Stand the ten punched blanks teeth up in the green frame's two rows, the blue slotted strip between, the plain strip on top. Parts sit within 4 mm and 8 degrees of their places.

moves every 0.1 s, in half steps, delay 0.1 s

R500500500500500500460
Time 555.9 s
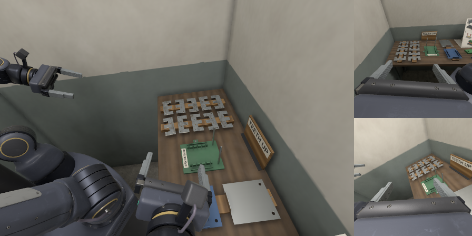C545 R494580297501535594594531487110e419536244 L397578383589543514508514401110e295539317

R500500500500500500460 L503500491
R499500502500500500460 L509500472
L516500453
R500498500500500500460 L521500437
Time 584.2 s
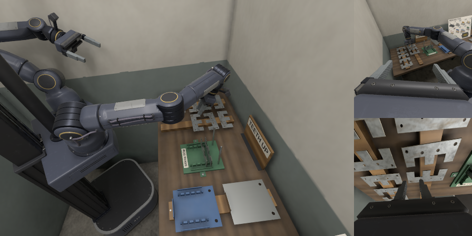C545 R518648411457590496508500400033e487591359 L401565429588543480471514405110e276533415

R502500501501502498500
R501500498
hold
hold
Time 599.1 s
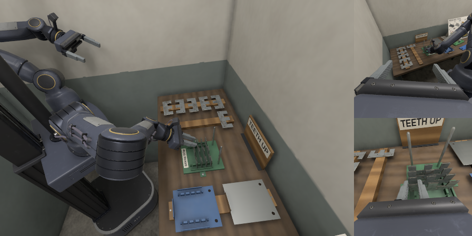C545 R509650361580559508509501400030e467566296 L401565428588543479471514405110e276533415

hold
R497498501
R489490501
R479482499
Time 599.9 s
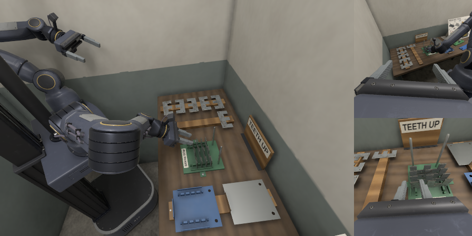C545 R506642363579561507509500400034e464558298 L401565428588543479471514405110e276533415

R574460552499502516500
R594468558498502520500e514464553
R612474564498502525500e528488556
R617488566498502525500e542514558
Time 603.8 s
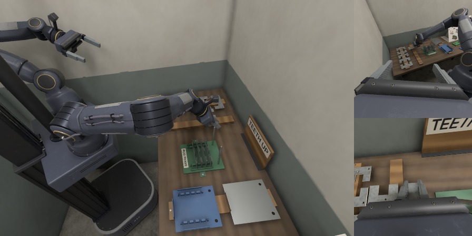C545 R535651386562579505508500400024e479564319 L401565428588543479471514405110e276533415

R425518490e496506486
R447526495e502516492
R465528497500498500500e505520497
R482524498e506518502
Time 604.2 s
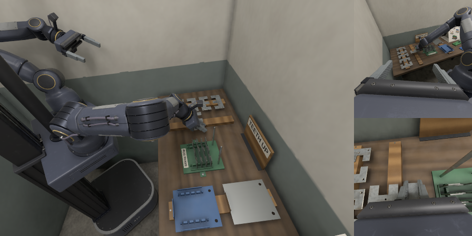C545 R523654385561579505508500400024e478565317 L401565428588543479471514405110e276533415

R492516499500500500510e504514499
R497506501500500500509
hold
R498498499
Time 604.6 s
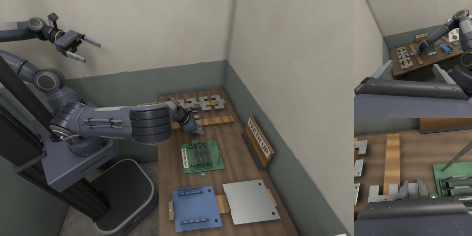C545 R520659384561579505509500400024e479568317 L401565428588543479471514405110e276533415

hold
hold
R498498499499500502500
R498500499498500512500
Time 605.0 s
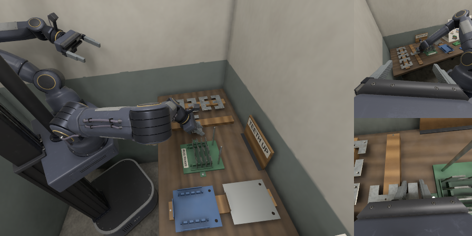C545 R520659384561579505509500400033e479568317 L401565428588543479471514405110e276533415

R498500499498500525500e496484501
R496502499496502543500e497492497
R492502498494502557500
R492500499494500570500e511520512
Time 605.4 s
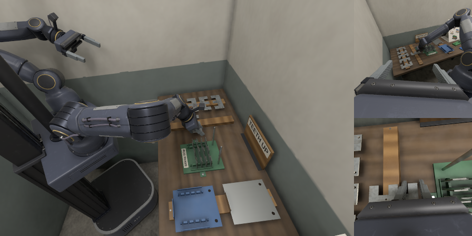C545 R520659384547588503508499400033e479566317 L401565428588543479471514405110e276533415

R491498501495500580500e522546524
R487500500495500587500e532570544
R484498503494500582500e535578566
R487496502496500570500
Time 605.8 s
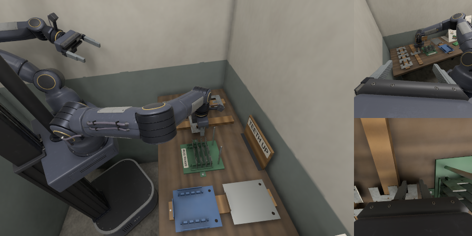C545 R519659384487599499508500400033e485578326 L401565428588543479471514405110e276533415

R489496501497498547500
R494496498498500527500
hold
hold
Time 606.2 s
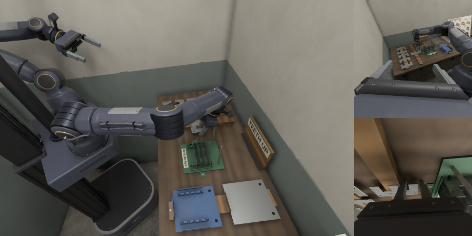C545 R517659384458590497509500400033e487586334 L401565429588543479471514405110e276533415

hold
R498498499500500500467
hold
hold
hold
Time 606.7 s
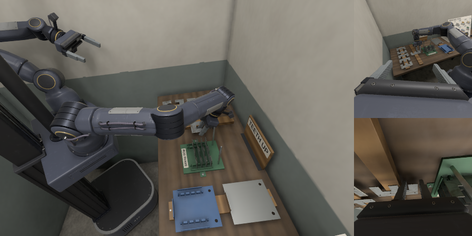C545 R517659384457590497509500400033e487586334 L401565428588543479471514405110e276533415

hold
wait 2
R496494499
R491484497
R482464496500500494500
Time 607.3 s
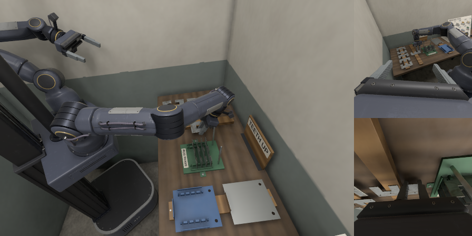C545 R517658384457590496509500400024e487585334 L401565429588543479471514405110e276533415

R472442495501500484500
R466426489504500470500
R464424482504500455500
R463426471506500443500
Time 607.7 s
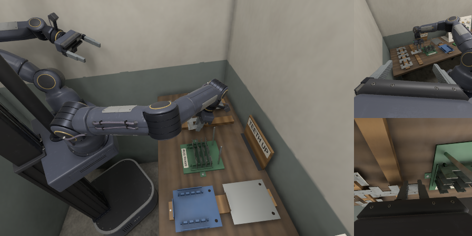C545 R512647382472596497509500400024e481568321 L401565428588543479471514405110e276533415

R462430462507500435500e414380417
R463440446505500432500
R468454431506498430500
R476472427506498437500
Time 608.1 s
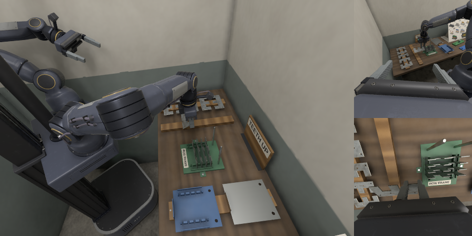C545 R505634373519598501508500400024e460542306 L401565428588543479471514405110e276533415

R483492436504498449500
R492502442504498457500
R495508446503500459500e461484485
R497512446503500459500e482514467
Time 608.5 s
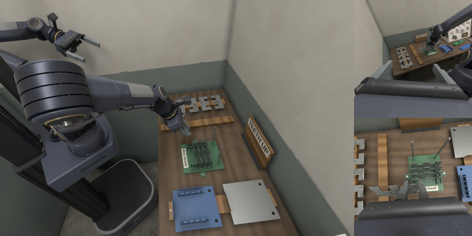C545 R503632359554584504509499400024e445532302 L401565428588543479471514405110e276533415

R500516454505498460500e499552439
R505516451506498458500
R511518449504500455500
R513524441505500451500
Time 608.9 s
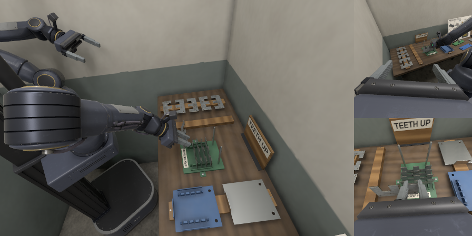C545 R503636349575565507509500400024e445547287 L401565428588543479471514405110e276533415

R512528445504500457500
R512526451502500469500
R511522466501498484500
R511516480500498494500
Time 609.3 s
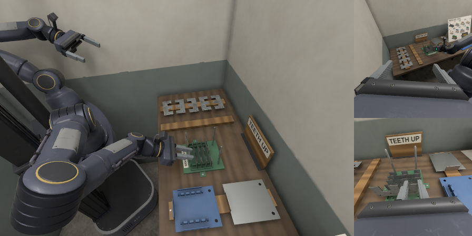C545 R505642337590544508508500400024e438569273 L401565428588543479471514405110e276533415

R507508492
hold
hold
hold
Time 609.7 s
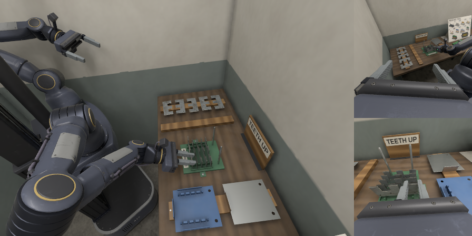C545 R507644335590543508509500400024e438570272 L401565428588543479471514405110e276533415

R499498502501500498500
hold
R498504499
R497510501
R499518502
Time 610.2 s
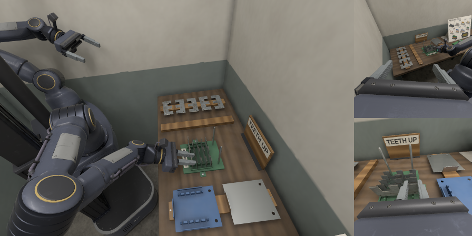C545 R507644335590542508509500400024e438571272 L401565428588543479471514405110e276533415

R499520502
R499518502
R499514502
hold
